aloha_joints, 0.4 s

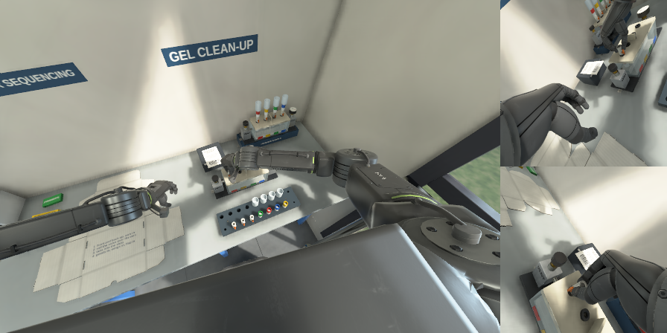R joints 51 31 -82 95 30 -47 43, 511 -19 928, 4 5 -100, 82 57 6, 7, tips 15 27 105, 13 47 106, 5 47 104, -9 36 47, -18 35 43. L joints 74 65 -111 129 21 -51 73, 415 197 983, 1 1 -100, -95 31 -1, 34, tips 13 -16 104, 20 -62 105, 5 -62 105, -9 -34 55, -18 -33 50. Torso joints 873. Base. Head -14 56. Camera 120 -15 1531, 54 -14 -83, -24 -97 0
[1.287, 1.143, -1.929, 2.259, 0.375, -0.893, 1.278, 0.42, 0.013, -0.016, 0.104, 0.020, -0.062, 0.105, 0.005, -0.062, 0.105, -0.009, -0.034, 0.055, -0.018, -0.033, 0.050, 0.892, 0.535, -1.433, 1.662, 0.525, -0.825, 0.745, 0.09, 0.015, 0.027, 0.105, 0.013, 0.047, 0.106, 0.005, 0.047, 0.104, -0.009, 0.036, 0.047, -0.018, 0.035, 0.043, 0.873, 0.000, 0.000, 0.000, -0.244, 0.978]

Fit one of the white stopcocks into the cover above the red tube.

[1.291, 1.139, -1.928, 2.251, 0.385, -0.889, 1.273, 0.42, 0.013, -0.016, 0.104, 0.020, -0.062, 0.105, 0.004, -0.062, 0.105, -0.009, -0.034, 0.055, -0.018, -0.033, 0.050, 0.876, 0.521, -1.440, 1.620, 0.517, -0.798, 0.738, 0.00, 0.015, 0.052, 0.095, 0.017, 0.031, 0.100, 0.005, 0.039, 0.101, -0.009, 0.036, 0.046, -0.018, 0.035, 0.043, 0.872, 0.000, 0.000, 0.000, -0.244, 0.978]
